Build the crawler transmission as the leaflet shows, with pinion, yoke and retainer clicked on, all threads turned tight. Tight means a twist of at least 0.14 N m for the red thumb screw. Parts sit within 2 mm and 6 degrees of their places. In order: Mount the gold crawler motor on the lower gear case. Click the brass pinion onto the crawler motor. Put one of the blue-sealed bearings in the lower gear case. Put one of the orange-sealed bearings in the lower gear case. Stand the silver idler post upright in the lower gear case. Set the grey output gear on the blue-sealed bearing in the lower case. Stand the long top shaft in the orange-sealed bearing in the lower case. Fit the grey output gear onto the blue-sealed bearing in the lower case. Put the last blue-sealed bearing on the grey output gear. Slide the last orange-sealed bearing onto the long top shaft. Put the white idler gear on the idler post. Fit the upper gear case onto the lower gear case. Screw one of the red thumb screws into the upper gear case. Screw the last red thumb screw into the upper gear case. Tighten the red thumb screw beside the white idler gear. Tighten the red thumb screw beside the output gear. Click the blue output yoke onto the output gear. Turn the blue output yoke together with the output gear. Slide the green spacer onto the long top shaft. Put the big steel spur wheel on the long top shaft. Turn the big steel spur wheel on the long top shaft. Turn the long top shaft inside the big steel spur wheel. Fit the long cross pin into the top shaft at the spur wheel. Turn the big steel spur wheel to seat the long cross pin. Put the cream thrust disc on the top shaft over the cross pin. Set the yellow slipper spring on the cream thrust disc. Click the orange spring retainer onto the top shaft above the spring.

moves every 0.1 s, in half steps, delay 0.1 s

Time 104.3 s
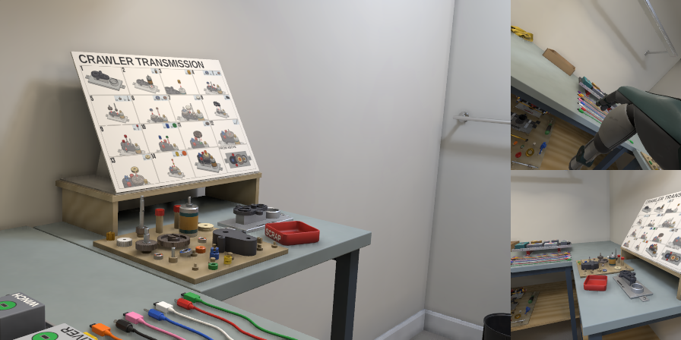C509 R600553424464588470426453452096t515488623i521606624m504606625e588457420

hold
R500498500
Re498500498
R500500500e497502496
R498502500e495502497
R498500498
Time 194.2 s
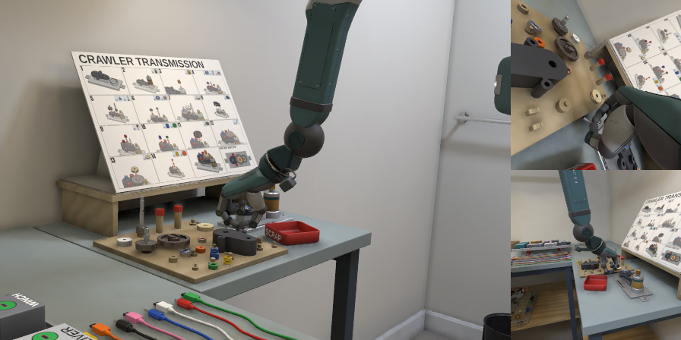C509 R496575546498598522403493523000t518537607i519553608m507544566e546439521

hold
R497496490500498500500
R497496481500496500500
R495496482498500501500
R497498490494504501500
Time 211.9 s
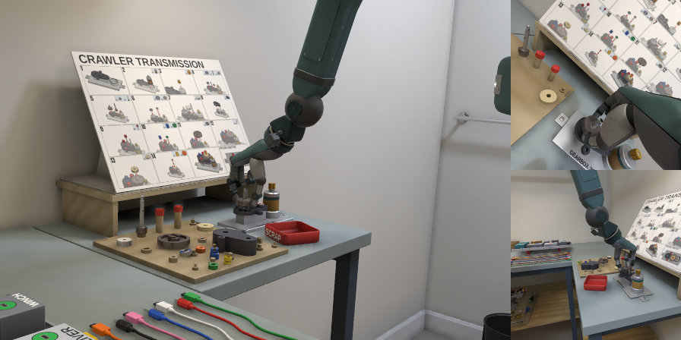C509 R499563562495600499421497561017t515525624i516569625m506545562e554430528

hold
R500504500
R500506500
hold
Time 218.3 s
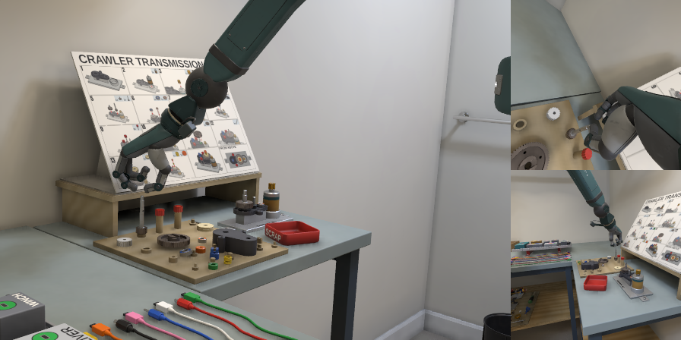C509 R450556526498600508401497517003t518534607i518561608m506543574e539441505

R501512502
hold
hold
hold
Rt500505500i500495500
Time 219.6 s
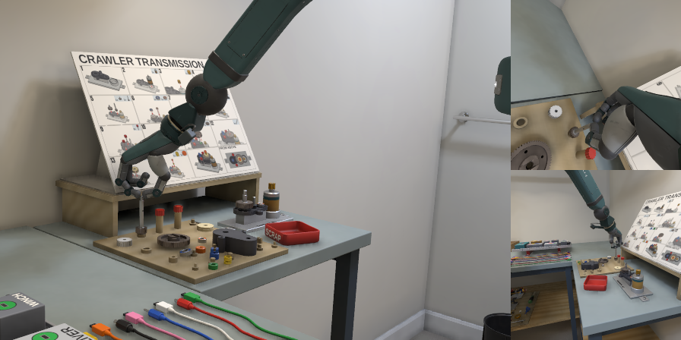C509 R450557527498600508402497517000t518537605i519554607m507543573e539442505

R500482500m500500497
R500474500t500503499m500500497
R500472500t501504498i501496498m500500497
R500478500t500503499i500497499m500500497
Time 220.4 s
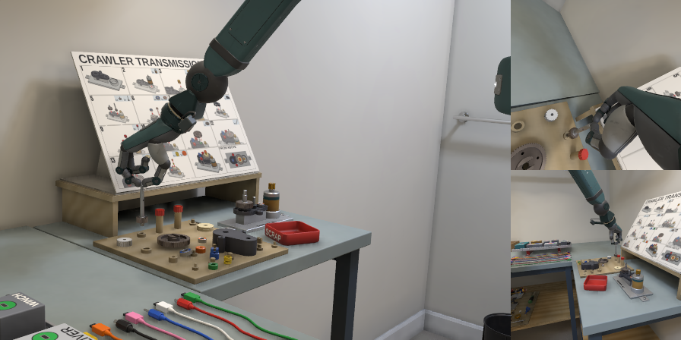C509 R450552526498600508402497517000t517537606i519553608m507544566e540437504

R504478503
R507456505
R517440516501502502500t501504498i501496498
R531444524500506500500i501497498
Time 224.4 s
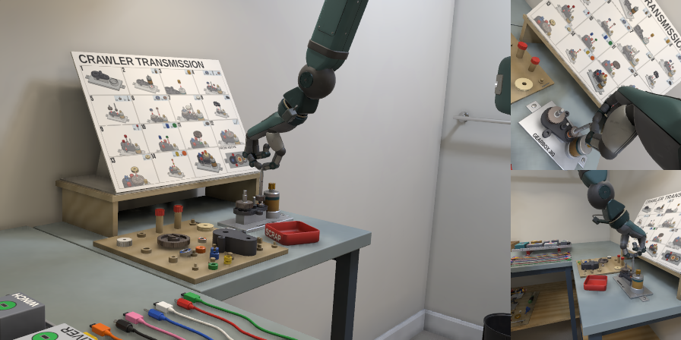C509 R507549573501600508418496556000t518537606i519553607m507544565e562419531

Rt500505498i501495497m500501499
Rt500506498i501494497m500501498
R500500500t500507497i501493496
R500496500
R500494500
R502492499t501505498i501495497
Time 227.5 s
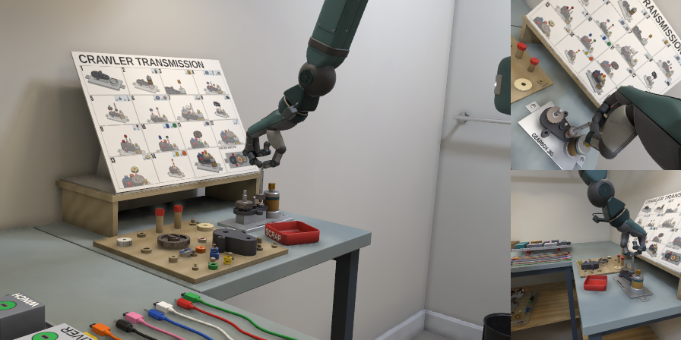C509 R507548574502600509418496557000t518537606i520552608m507544565e563418531

R502510504
R500508500
R500506500m500500501
Rt500504499i500496498
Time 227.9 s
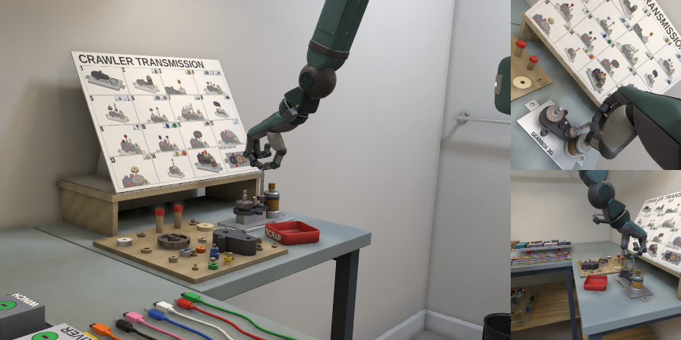C509 R508549574502600509418496557000t518537606i520553607m507544565e562419531

Rt500505498m500501499
Ri501495498m500501498
Rt501506497i501495497
R500502500t501506498i501495498m500500498
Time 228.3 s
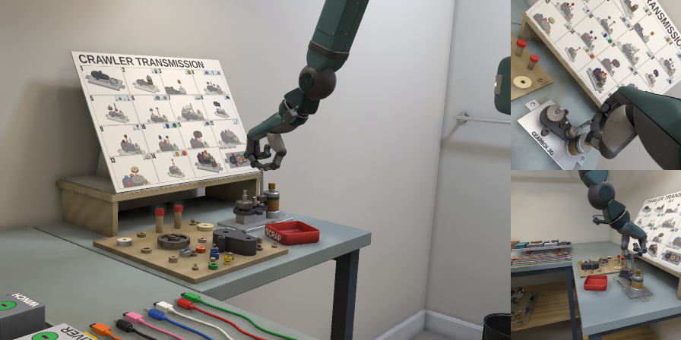C509 R508550574502600509418497557000t517539605i520550606m507545564e562419531

hold
hold
Rt501506497i501495497
R500498500
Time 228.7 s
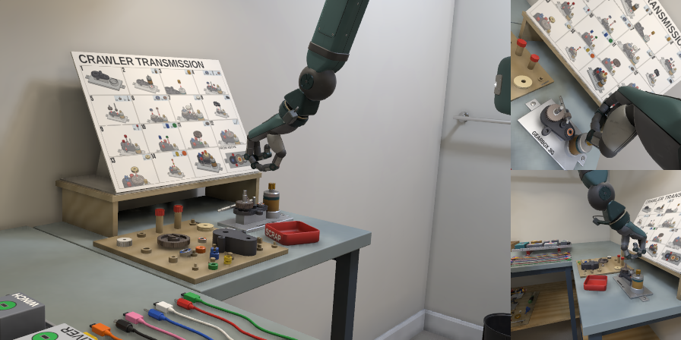C509 R508550574502600509418496557000t518540606i520550607m507545563e562419531

R500492500
R500492500t500502499i499498499m500501499
Rt500501500i499499500m500500501
Rt500501499m500499503
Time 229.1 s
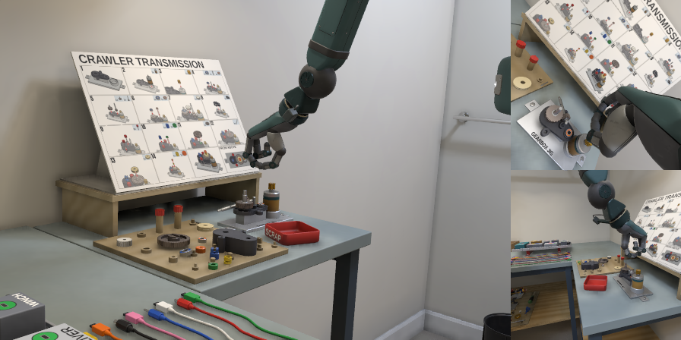C509 R508549574502600509418496557000t517540606i520550607m507545562e563418531

R500500500t500501499i500499499m500499504
Ri500499499m500499504
hold
hold
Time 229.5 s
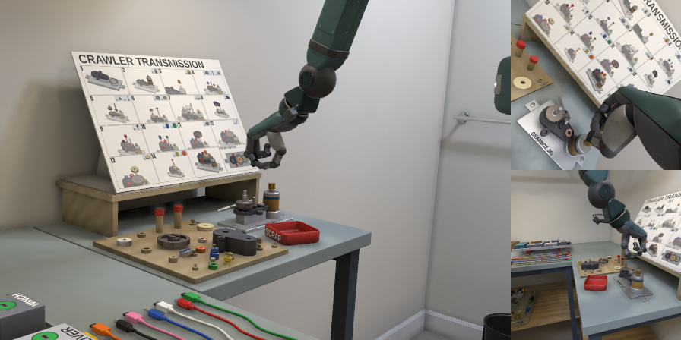C509 R508549574502600509418496557000t517539606i519551607m507544567e563418531

hold
R497500499496506502500t500501499i500500499m500500501
R494502497491512505500t500498500i499504500m500500502
R491504496486518508500t500494501i499509501m500499504
R490504494484522509500t500492502i498510501m500498504
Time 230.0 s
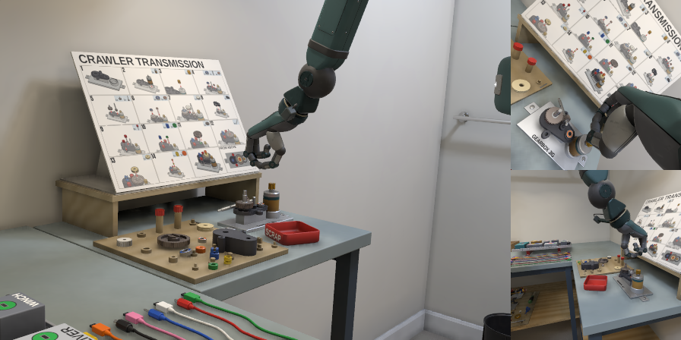C509 R507549573500600504421497561000t517538606i519553607m507543569e562419531

R487502493482524509500t500494500m499499503
R489502492482524509500m499500502
R489504492482524509500i500502500
R489504492482526509500i500501500m500501501
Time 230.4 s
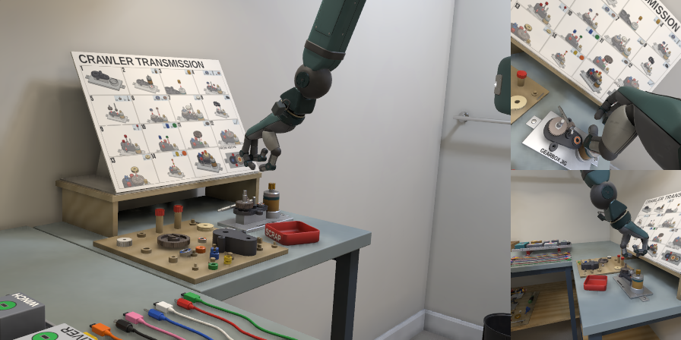C509 R504550572493599493433501574005t517532606i518562608m506542573e561420531

R487504493482526509500m500501501
R489504492481524508500m500501501
R488504490481524508500t500501501
R488504490482524509500
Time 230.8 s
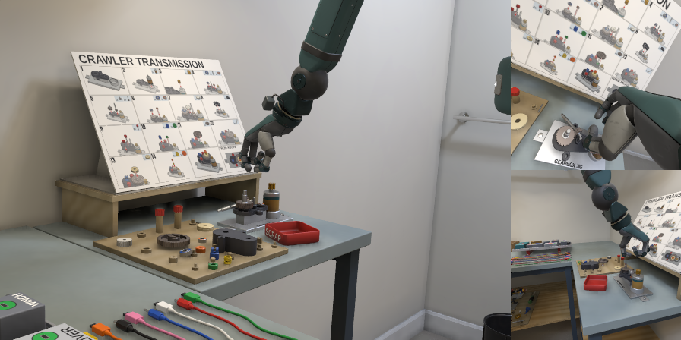C509 R501551570484597482447507584007t517532606i518563608m506543574e560421530

R489504492484524509500
R490504494483524507500
R487504493483526507500
R487506493483526507500
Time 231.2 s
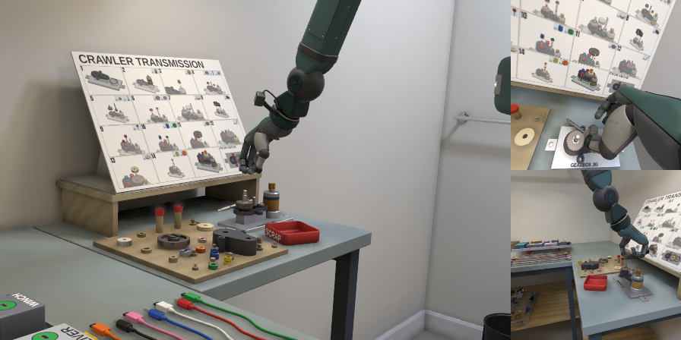C509 R499551568475593474462515591006t517532607i518563608m506543574e559422530

R486512494484526509500
R483520498486524508500
R479530502485522506500
R475540504487520505500
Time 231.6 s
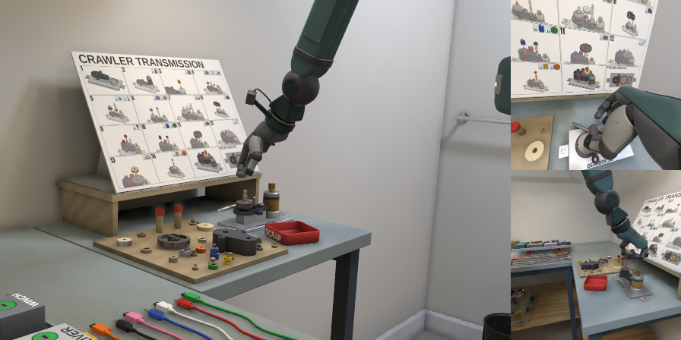C509 R495554567465588469477524594006t517532607i518563608m506543574e557426530

R477544503491514505500
R481544499
R487532498
R493522499
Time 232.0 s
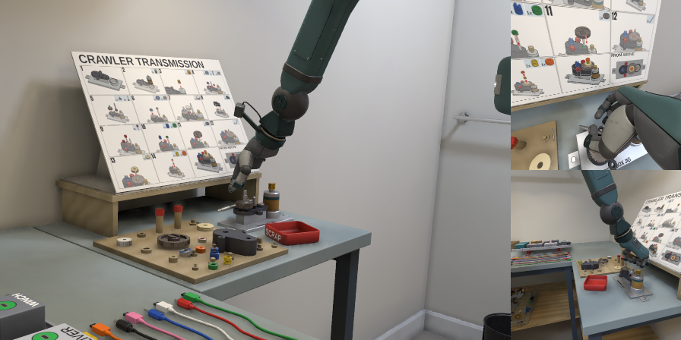C509 R490563567460586467484529594006t517532607i518563608m506543574e554435531

hold
R500504500500500500500
hold
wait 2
R496506497
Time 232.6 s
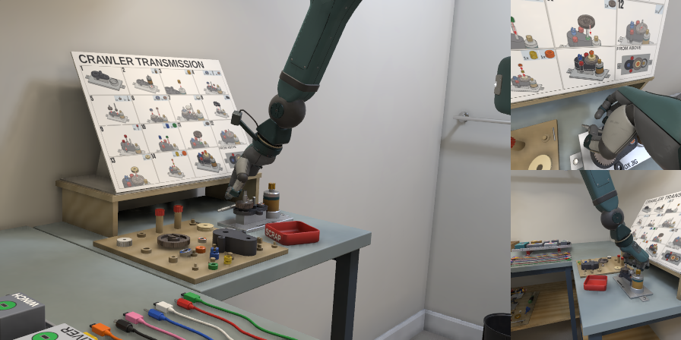C509 R489565567460585467484529594006t517532607i518563608m506543574e553437531

R491514496500498500500
R488520495
R488520495500498500500
R491520496500498500500
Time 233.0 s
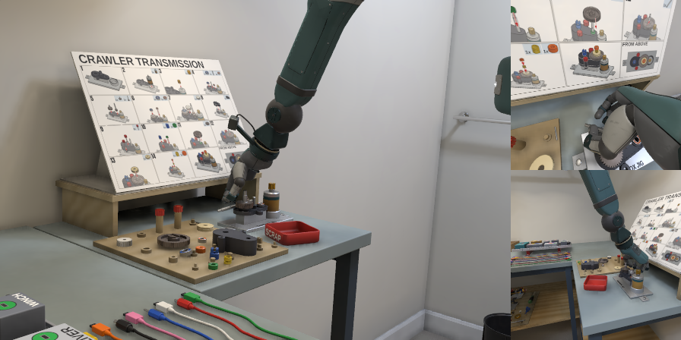C509 R487568566460585466483529594006t517532607i518563608m506543574e552440531

R489518497
R492516498500498500500
R493510499
R497506499
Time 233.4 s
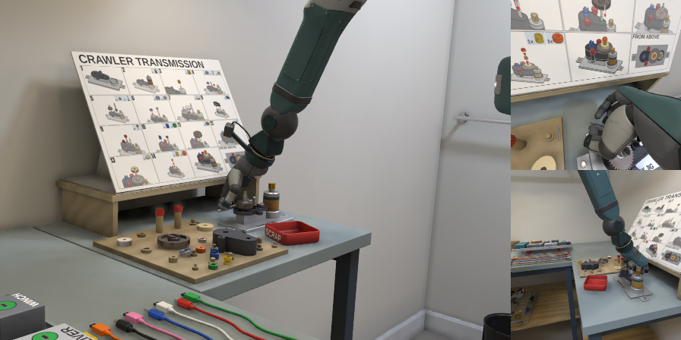C509 R486572565461586466482529594006t517532607i518563608m506543574e551444531

hold
R500500500
hold
Rt500504500i500496500
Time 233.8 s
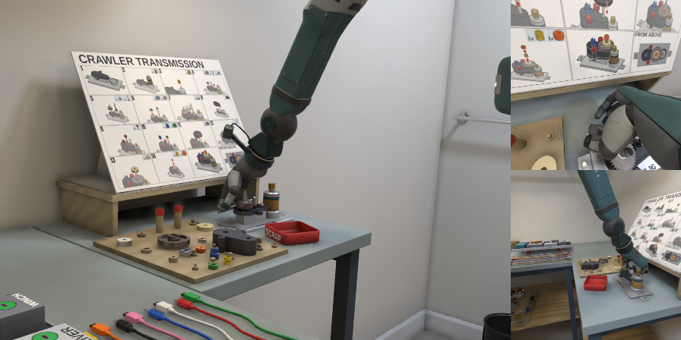C509 R485572565461586466482529594006t517532607i518563608m506543574e551444531

hold
Ri501496500
Ri501495499
Rt500501499
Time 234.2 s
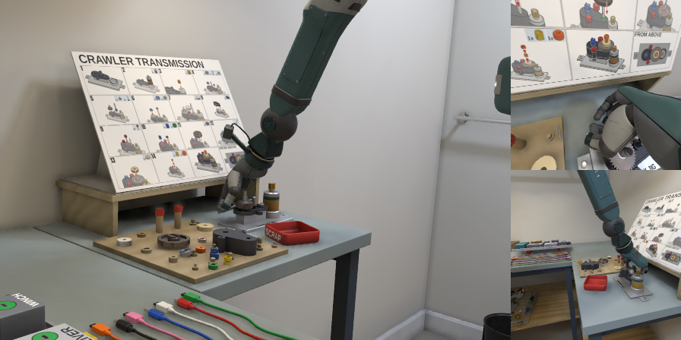C509 R485572565461586466482529594000t517536607i519559608m506543574e551444531

Rt500501499i500496500
Rt500497499i500496500
hold
Rt500501499i500500499
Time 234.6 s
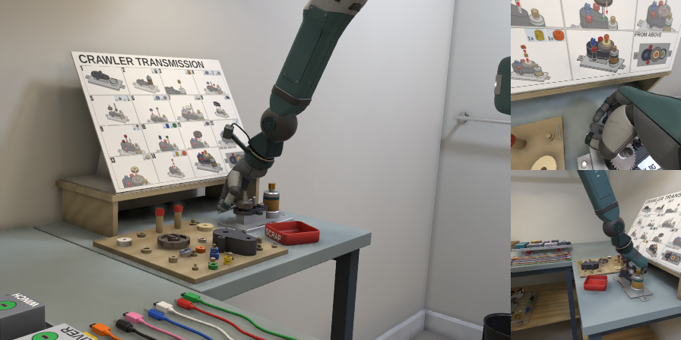C509 R485572565461586466482529594000t517534606i519554608m506543574e551444531

Rt501504499i501499498m500500499
Rt501507497i501497497m500500497
Rt501507497i501495497
Rm500500497
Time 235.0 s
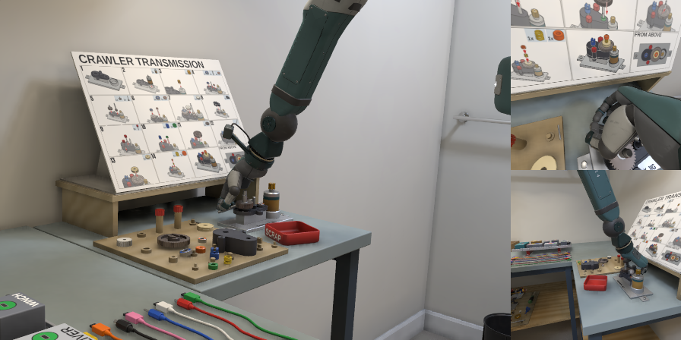C509 R485572565461586466482529594000t518539604i520552605m506543571e551444531

Rt500501500i500500501m500500497
Rm500500497
Ri500500501m500500497
Rt500501500i500498500m500500499
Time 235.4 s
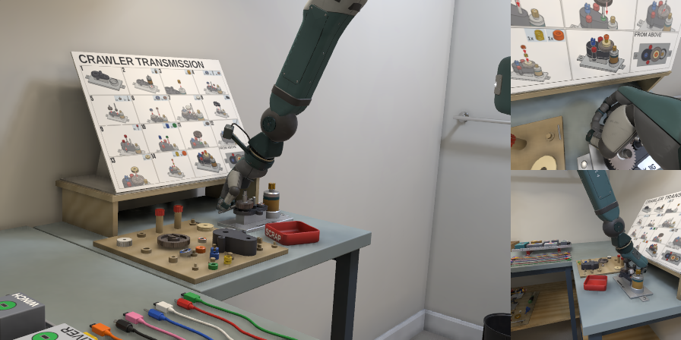C509 R485572565461586466482529594000t518539605i520552606m506543568e551444531

hold
Rt500502500
Ri500498499
hold
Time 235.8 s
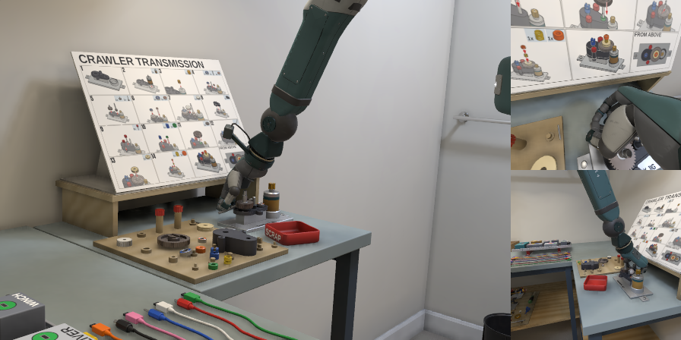C509 R485572565461586466482529594000t518539605i519551607m506543567e551444531

hold
R505492502
R511482503500502500500t500502499
R514474506t500503499i500497499
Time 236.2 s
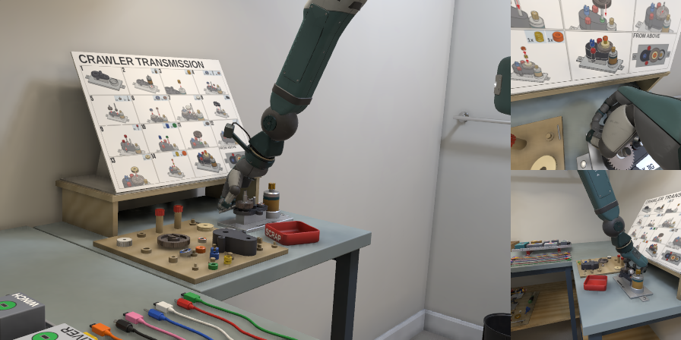C509 R486570566461586466483529594000t518539606i519551607m506543567e551442531

R516474505500502500500t500501500i500499500m500501499
R516474505m500501500
R515474503
R513478502502498499500m500500501
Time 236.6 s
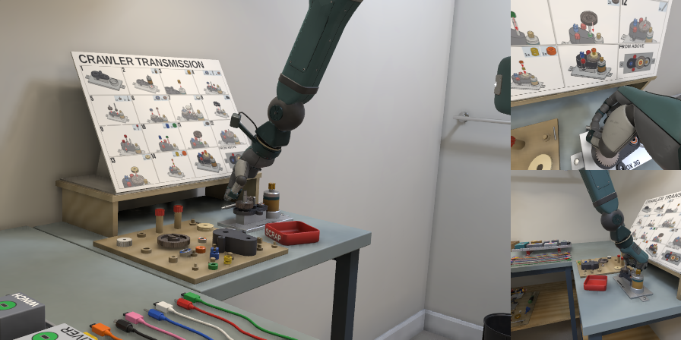C509 R490565567460586467484529594000t518539606i519551607m506544567e553436531

R512482501503496496500
R509486500503494496500
R506488499503492496500
R508490498503492496500
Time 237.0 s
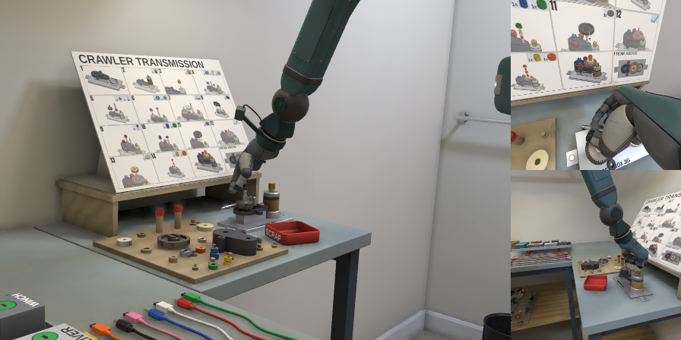C509 R492562567463587467480527594000t518539606i519551607m506544568e555433531

R508490498503492496500
R506490499503492496500
R506490499503492496500
R508490498503492496500
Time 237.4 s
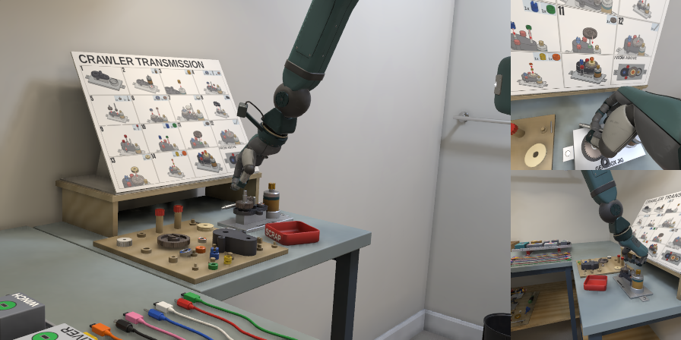C509 R493560566468589467476526594000t518539606i519551607m506544568e555430531

R508490498504492495500
R506490499503492496500
R504492500503494496500
hold
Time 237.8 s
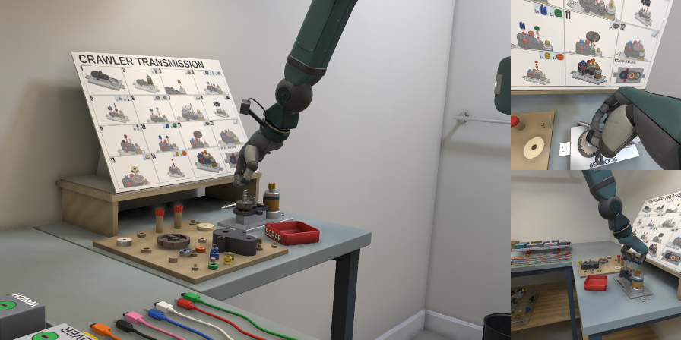C509 R495558566472590468472524593000t518539606i519551607m506544568e556428530

hold
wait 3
R504496503504494498500
R509490504508490498500
R514484509510486497500
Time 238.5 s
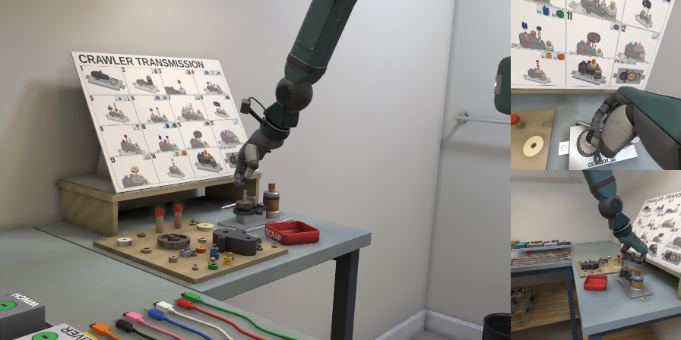C509 R496557566474591468469523592000t518539606i519551607m506544568e557427531

R515482510512482496500
R515482510513480495500
R517484511515480494500
R518486513515480494500
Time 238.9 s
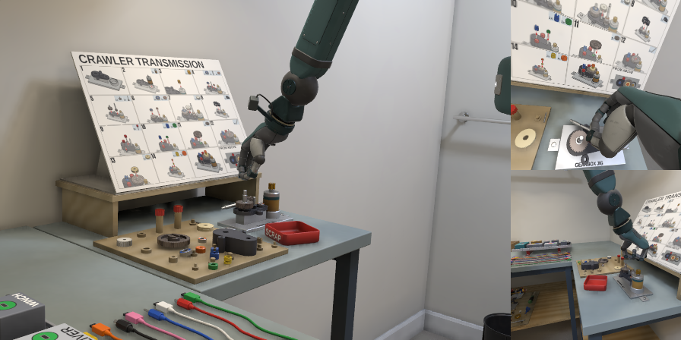C509 R499554568480594474458516589000t518539606i519551607m506544568e559424531

R519488515516480496500
R521492514516482496500
R521494514516482496500
R521494514516482496500
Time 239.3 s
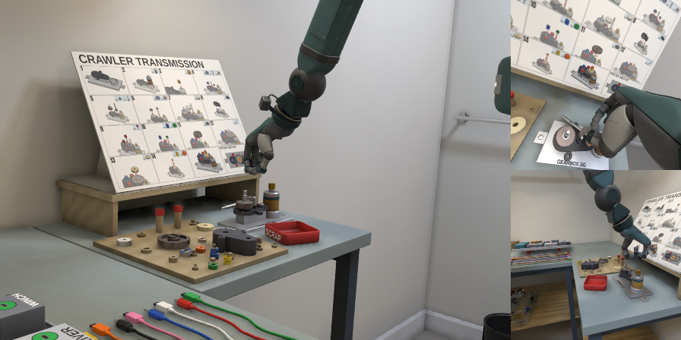C509 R503552572486597482447508584000t518539606i519551607m506544568e561421532

R519494515516484496500
R516496512512488498500
R511498508510490497500
R507498505
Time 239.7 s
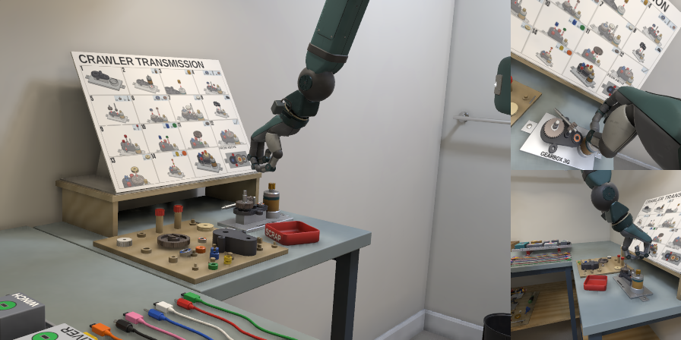C509 R507551575490599491438501579000t518539606i519551607m506544568e563420533

R506500503504496498500
hold
hold
hold
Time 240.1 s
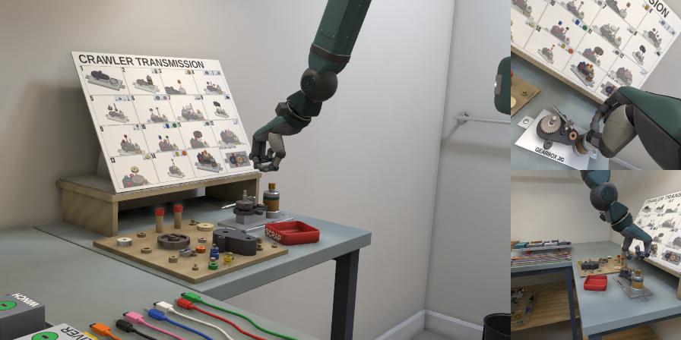C509 R508551575491599493436500577000t518539606i519551607m506544568e563420533

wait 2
Rt500501501i500500502
Rt501495507i498511512m500500502
Rt496475517i495532518m500499503
Rt499459517i496546514m500499504
Rt497461510i499540504m500500505
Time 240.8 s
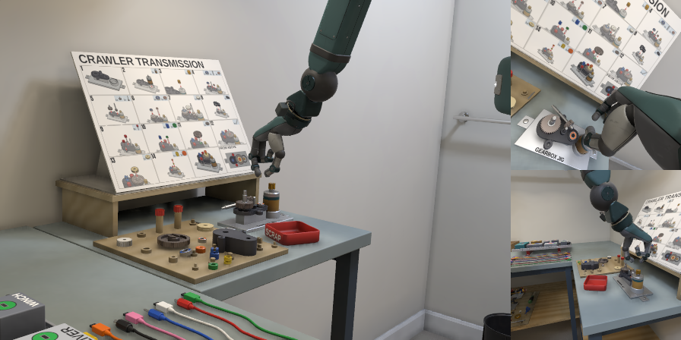C509 R508551575491599493436500577031t516517623i515583627m506543570e563420533

Rt501474501
Rt500487498i501509498
Rt500493498
hold
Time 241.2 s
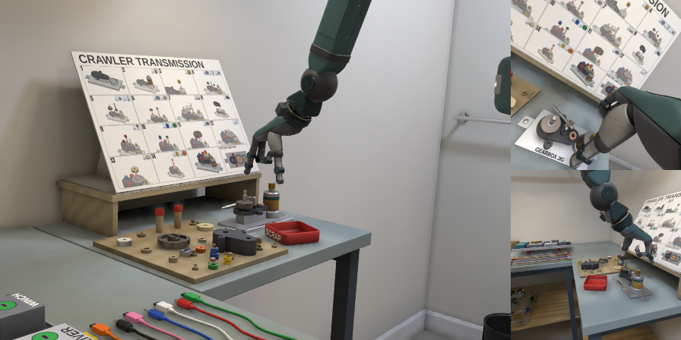C509 R508551575491599493436500577069t516490624i516605624m506544574e563420533

hold
hold
R497498495504494498500t499516501i499482502
R492496489507488496500
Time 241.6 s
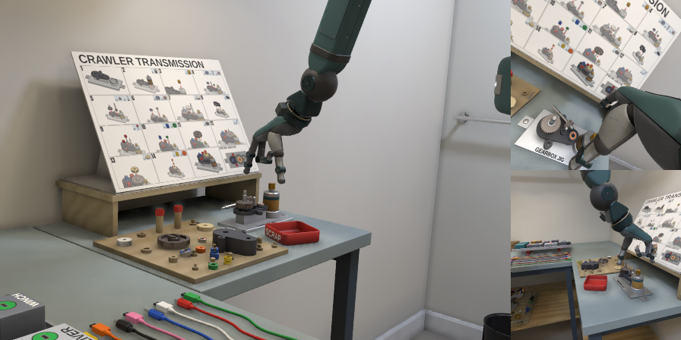C509 R508551575492599494435500576066t515492624i515601624m506544574e563420533

R485496481511480494500t500514501i500485501
R482496475512474493500t500511500i500489500
R480498472516470491500t500513500i500489500
R479500470518468491500t500512500i500489500
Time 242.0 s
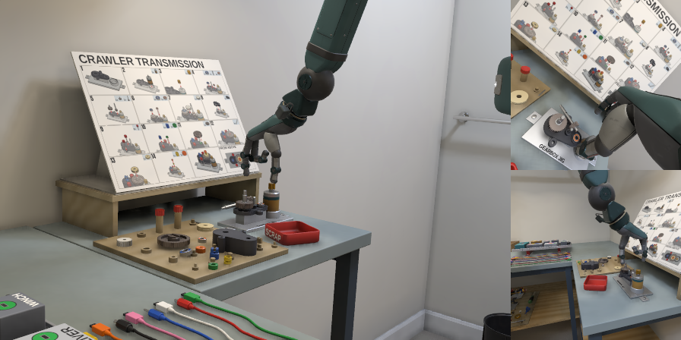C509 R505550571497600502423497564037t515510625i515582626m506544574e561419530

R479502470518468491500t500502500i500498500
R479504470516468491500t501506499i501494499m500500498
R482508471516472491500t500502500i500498500m500500501
R485512476512476493500t500503500m500500501
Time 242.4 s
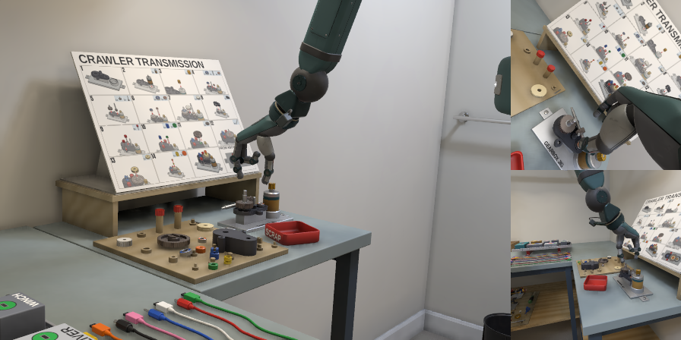C509 R501551566502599514410496544026t515518624i515575625m506544573e558420527

R488512482511482494500t500503500i500496500m500500501
R491510487507486496500t500501500i500499500
R494506489505492497500i500501500
R496504493502496499500i500502500
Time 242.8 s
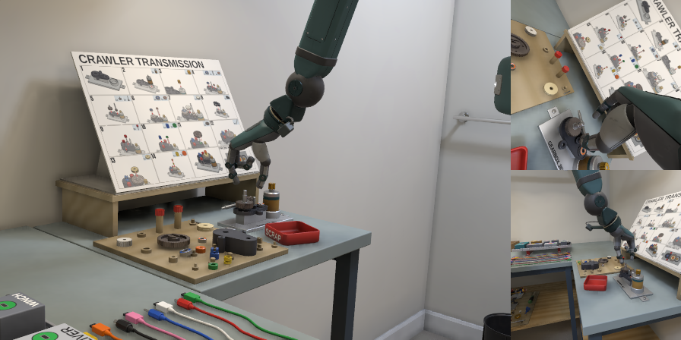C509 R499553563504598520406497534024t515519624i515574625m506544574e556422526

R498502496502498499500
hold
R500498500500500500500
hold
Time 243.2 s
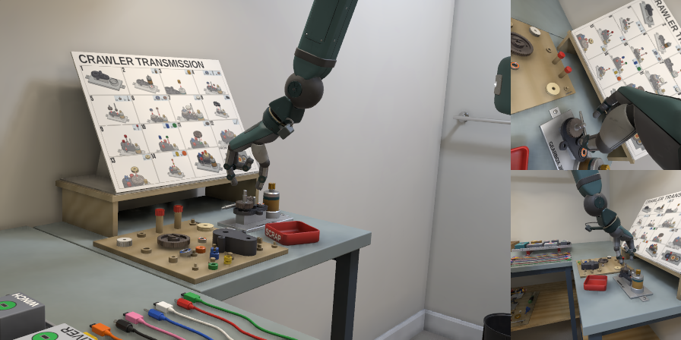C509 R499553562504598520406497533025t515519624i515575625m506544574e556422525

R500500500
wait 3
R498514496
R496530493500498500500
R496542493
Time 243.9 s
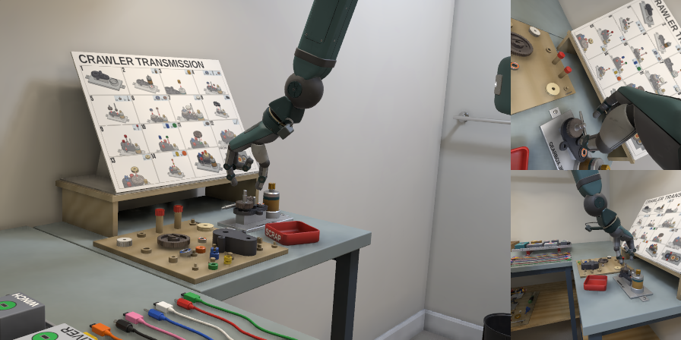C509 R499555562504598520406497533025t515519624i515575625m506544574e555424526

R498542496
R500534500
R502522499
R500510500
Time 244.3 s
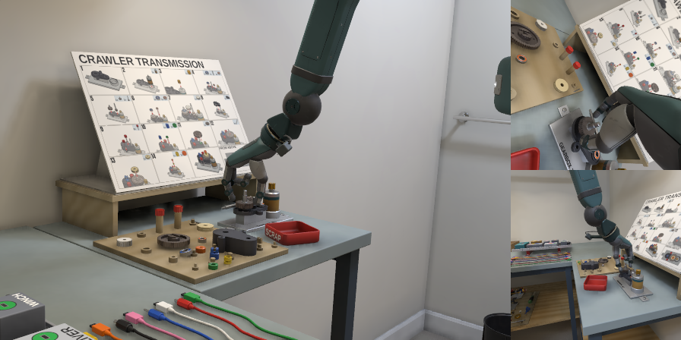C509 R498563561504598520406497533025t515519624i515575625m506544574e553430527

hold
hold
Rt500505500i500495500
hold
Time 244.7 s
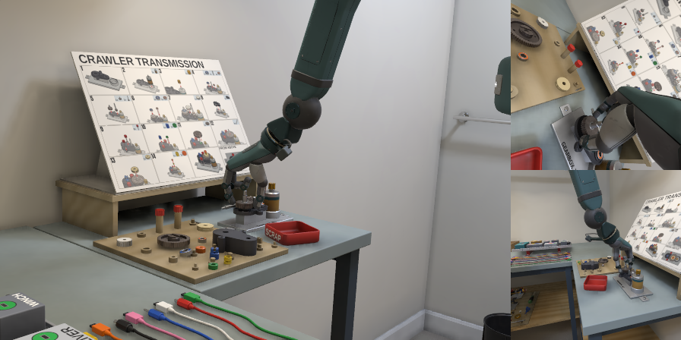C509 R498563561503598520406497533024t515520624i515574625m506544574e553430527

Rt500505500i500495500
Rt499500500i500495500
R500502500t500499500i500495500
Rt500507499i500494499
Rt501515497i501489497m500500497
